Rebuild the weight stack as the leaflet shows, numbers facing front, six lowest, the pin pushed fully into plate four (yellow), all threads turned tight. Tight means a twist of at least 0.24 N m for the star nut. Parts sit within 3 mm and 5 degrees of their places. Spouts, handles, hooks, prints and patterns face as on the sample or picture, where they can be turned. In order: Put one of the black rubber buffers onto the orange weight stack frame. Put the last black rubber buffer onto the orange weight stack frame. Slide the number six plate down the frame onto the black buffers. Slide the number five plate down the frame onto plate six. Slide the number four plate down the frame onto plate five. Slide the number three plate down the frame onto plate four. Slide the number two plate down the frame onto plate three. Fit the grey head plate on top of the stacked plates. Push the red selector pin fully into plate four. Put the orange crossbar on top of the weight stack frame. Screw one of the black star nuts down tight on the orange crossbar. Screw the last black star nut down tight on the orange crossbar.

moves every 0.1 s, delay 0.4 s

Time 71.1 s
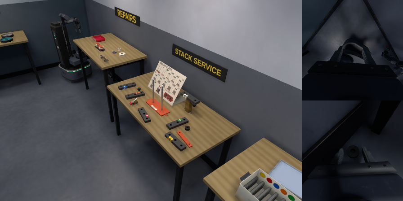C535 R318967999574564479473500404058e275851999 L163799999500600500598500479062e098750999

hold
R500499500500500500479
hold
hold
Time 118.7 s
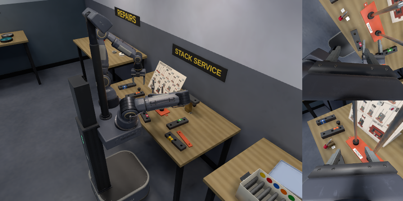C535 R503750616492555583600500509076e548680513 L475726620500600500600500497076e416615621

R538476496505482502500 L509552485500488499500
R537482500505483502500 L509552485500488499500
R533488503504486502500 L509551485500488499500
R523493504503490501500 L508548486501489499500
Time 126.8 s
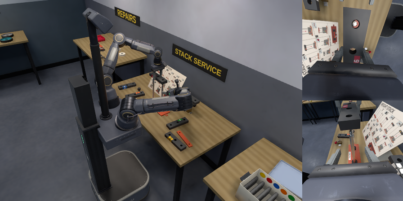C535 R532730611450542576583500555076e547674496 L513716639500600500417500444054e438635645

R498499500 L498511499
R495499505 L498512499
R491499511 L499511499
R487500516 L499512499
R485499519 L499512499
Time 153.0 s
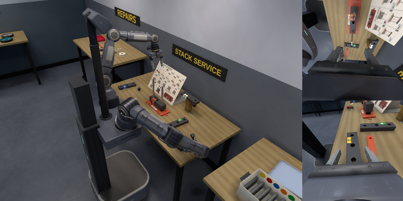C535 R552779517449542575582500557076e529701451 L513691639515597478583500555076e430622630

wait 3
R497502502
R495505505
R492511510
R490516513
R490516512500499500500
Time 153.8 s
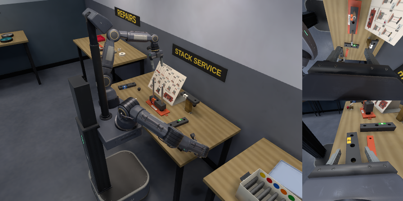C535 R552779518449542575582500557076e529701451 L513691639515597478583500555076e430622630

R493513509
R495509506
R496507505
R497504503
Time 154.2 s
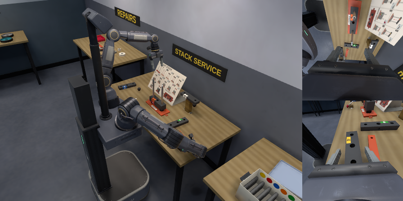C535 R549784521448542575582500557076e529704453 L513691639515597478583500555076e430622630

hold
hold
R499498500499500500469
hold
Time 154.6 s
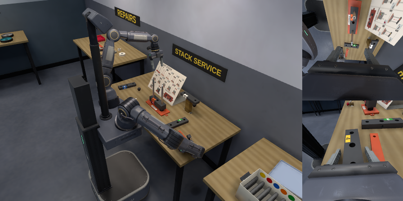C535 R547789525448542574582500558076e530708454 L513691639515597478583500555076e430622630

R499499500500500500500
hold
hold
hold
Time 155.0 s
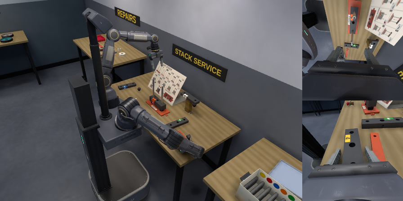C535 R547789525448542574582500557076e530708454 L513691639515597478583500555076e430622630

hold
hold
R499492500
R499483501
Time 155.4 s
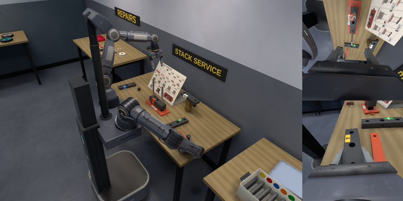C535 R547789525448542574582500557054e530708454 L513691639515597478583500555076e430622630

R497467505e498477493
R495455512e498475493
R491450523503500502500
R488452534
R486455541
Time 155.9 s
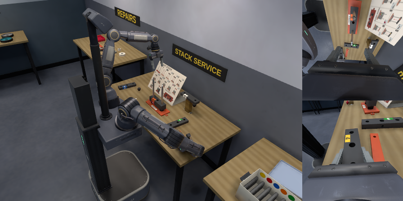C535 R546784525449544573582500557054e530702453 L513691639514597478583500555076e430622630

R485458542e506479509
R485458541e506482510
R485457542e506482511
R486459541
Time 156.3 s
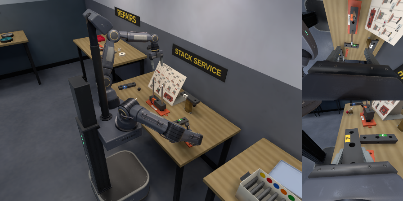C535 R543768535449544574582501557054e530692452 L513691639515597478583500555076e430623629

R486458542502501501500
R486458541
R486458541
R486458542
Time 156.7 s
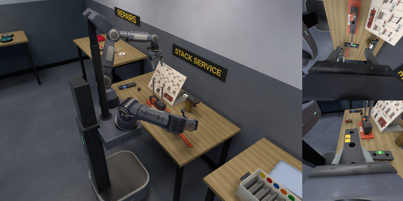C535 R536751555449544574582501557054e533679458 L513691639514597478583500555076e430622629

R486459543e509488524
R487459543
R487459543
R487460543503501501500
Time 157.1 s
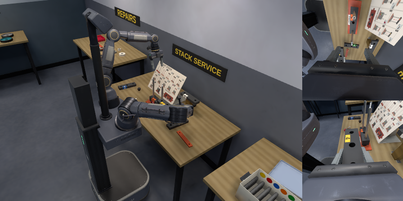C535 R530735573449544574583501556054e535669466 L513691639515597478583500555076e430622629

R488461546
R491468547
R492475550e510498542
R492483555e511504547
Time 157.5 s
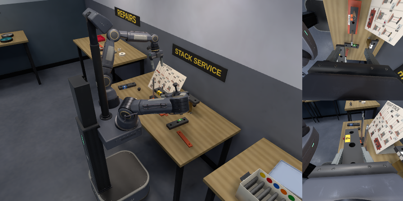C535 R525722589449544574583501556054e537664475 L513691639515597478583500555076e430622629

R490490555e510509549
R490495553502501501500e508511549
R491497548e505511545
R494498536e503511534
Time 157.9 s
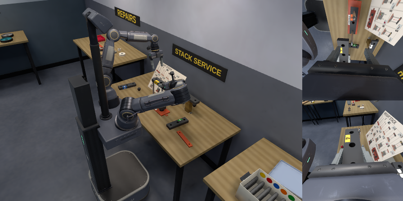C535 R521711609449543575583501556054e540658490 L513691639515597478583500555076e430622629

R497497522e502510521
R500496509e502507509
Re503506501
hold
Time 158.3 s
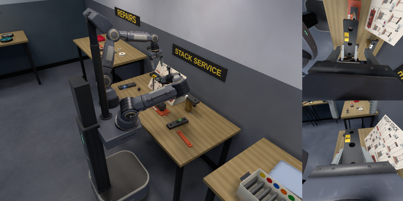C535 R516711632449543575583501556054e542660514 L513691639515597478583500555076e430622629

hold
hold
hold
R499495499503500501500
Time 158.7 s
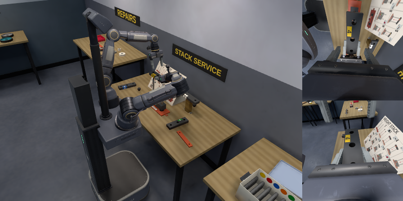C535 R516712635450543575583501555054e542661516 L513691639515597478583500555076e430622629

R500495498
hold
hold
hold
R499501499
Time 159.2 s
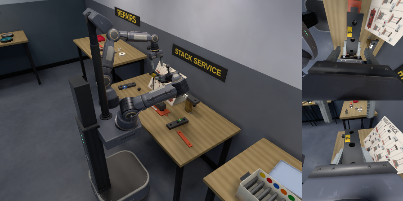C535 R516712635450543575583500555054e542661516 L513691639515597478583500555076e430621629

R499506498
R499512498
R500513499
R499515498
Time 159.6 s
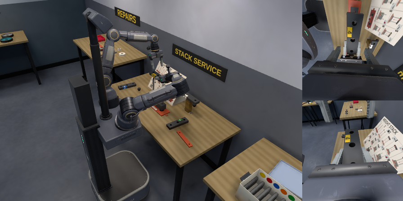C535 R516712635450542575583500555054e543662516 L513691639515597478583500555076e430621629

R499514498
R499514498
R499515499
R499519499
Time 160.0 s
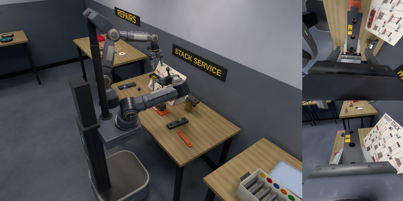C535 R516719635450542575583500555054e544667517 L513691639515597478583500555076e430621629

R499526499
R500535498
R500542498e506539504
R500545498e505544503
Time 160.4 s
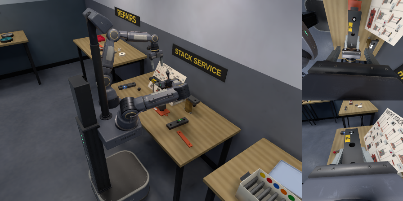C535 R516728635450543575583500555054e546673518 L513691639515597478583500555076e430621629

R499543499502500502500e502543504 Le502501500
R500544498e500543503 Le501501500
R499541498e499541502
R499532499e498533501
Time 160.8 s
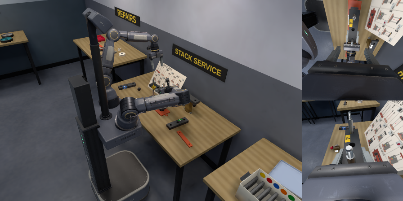C535 R516746635450542575583500556054e548686520 L513691639515597478583500555076e430621629

R499522499e497527501
R499511499e498517500 Le502500503
R499507498e499512500
Re499510499
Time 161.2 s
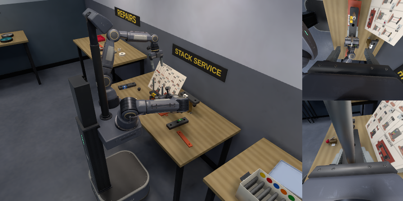C535 R516763634450542576583501555054e548698521 L513691639515597478583500555076e430622629

Re500499502
Re500497503
Re500498503
Re500498503
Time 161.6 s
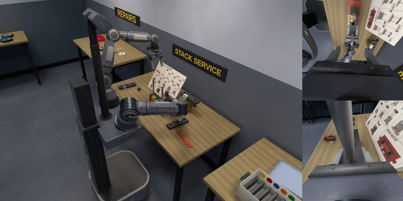C535 R516769634449539577583500555054e547707521 L513691639515597478583500555076e429622630

Re500497504
Re500497504
R499502499497500498522e500496504
Re500497504
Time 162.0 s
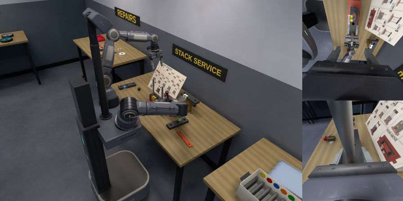C535 R516769634449539577583500555054e547708521 L513691639515597478583500555076e430622630

hold
hold
hold
hold
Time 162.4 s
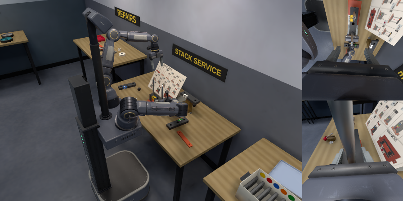C535 R516769634450540577584500555054e547708521 L513691639515597478583500555076e430621630

hold
hold
R503497495 L498503502498500498500
R507494488 L496508505495500497500
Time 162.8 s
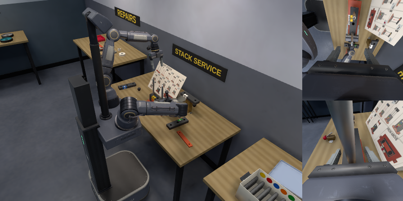C535 R516770634450542576584500555076e547707521 L513691639515597478583500555076e430621630

R514490477 L494514508491500494500
R519486468 L493520510487500492500
R524485462500499500500 L490523514485500490500
R524486461499497499500 L489525516484500490500
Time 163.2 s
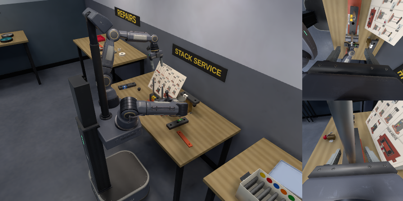C535 R517769632450542576584500555076e548706519 L512693640517595475583500555076e429622631

R519492467496493497500 L487526518485500489500
R513500474493488495500 L486527519485500489500
R510506478490482491500 L485528520484500490500
R510509478488479489500e498478525 L485529520484500490500
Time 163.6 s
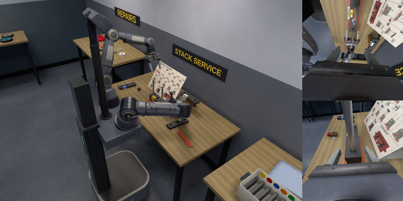C535 R525764620450542575583500555076e549701509 L510701645527587459583500555076e426624636

R510509477488477487500e497482528 L485531519485500490500
R511510476489477486500 L486531518485500490500
R512509477491477485500 L487529516486500490500
R512510478492477484500 L488527515488500492500
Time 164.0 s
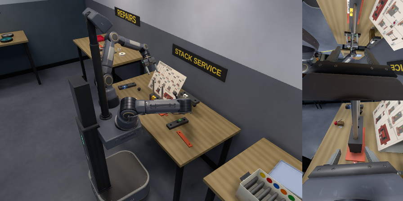C535 R532765607440558555568500574076e549689511 L503714654540568439583500555076e423636651

R513510477493476483500 L491520511491500494500
R514509477495477483500 L495512506494500496500
R515509478496477483500 L498505501
R515509478497477482500
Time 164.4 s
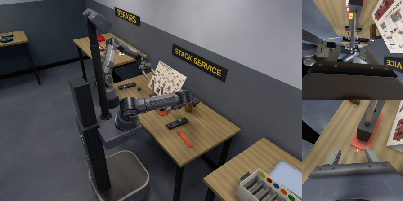C535 R537769598441577525539500592076e547682521 L498727662549548427583500555076e421652663

R514508480499477482500e496487504
R516508480501477482500
R515508481503477482500
R514507483504478483500
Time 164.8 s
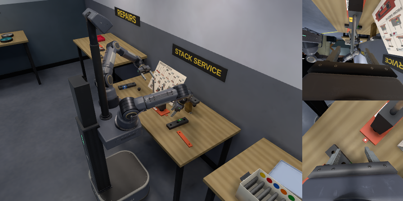C535 R543773590455589504510500599076e545677526 L496731664550542424583500555076e421658666

R512506484504479484500
R509505486505481486500
R506503489504486490500
R503502493503492494500
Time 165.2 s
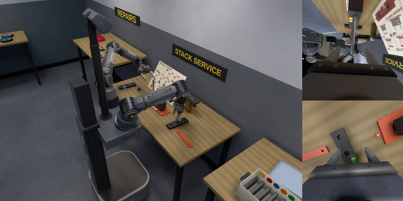C535 R550777582480598496477500597076e544671526 L496731664550542424583500555076e421658666

R501501497502496497500
hold
hold
hold
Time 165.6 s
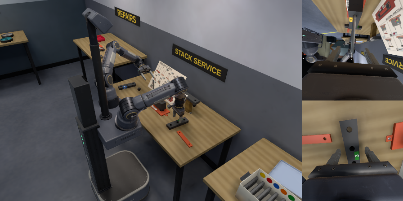C535 R553779577498600499454500589076e542664524 L496731664550542424583500555076e421658666

hold
L500499498
R500500498 L500498498
L500498498
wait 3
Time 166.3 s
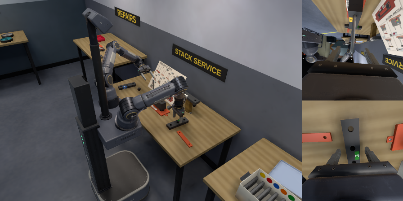C535 R553779577500600500452500588076e542663524 L497731663550542425583500555076e421658666

R499506499
R499514499
R499521499
R499523500
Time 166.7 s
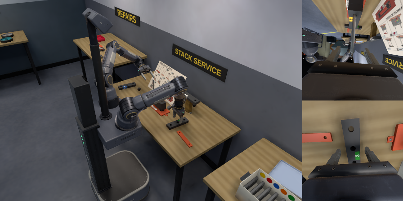C535 R553779576500600500452500588076e542663524 L497730663550542425583500555076e421658666

R499519499e504517506
R500513499e504514502
R500507499
hold
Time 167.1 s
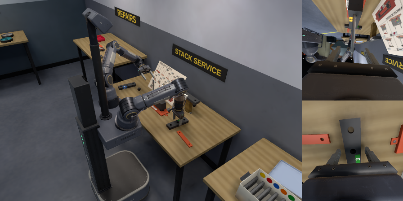C535 R553786576500600500452500588076e543667525 L497730663550542425583500555076e421658666

hold
R499499499500500500469
hold
hold
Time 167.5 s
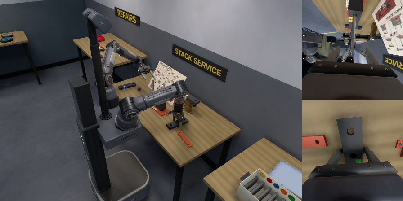C535 R553791576500600500452500588076e544672527 L497730663550542425583500555076e421657666

hold
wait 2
R500499499
hold
hold
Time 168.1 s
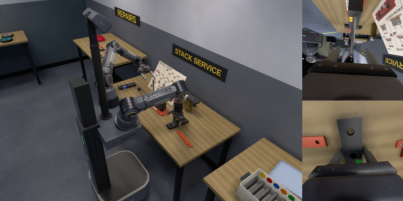C535 R553791576500600500452500588054e544672527 L497730663550542425583500555076e421657666

hold
R500492499
R499484499
R498467503500498500500
R497454507501495499500
R495442514501489499500
R491443519501484500500
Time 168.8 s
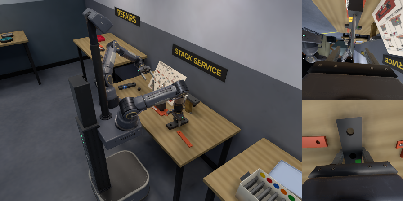C535 R553791576500600499452500588054e544672527 L497731663550542425583500555076e421657666

R490444524501481500500e491480498
R489448524500481499500
R489448524501481499500
R488448524501480499500
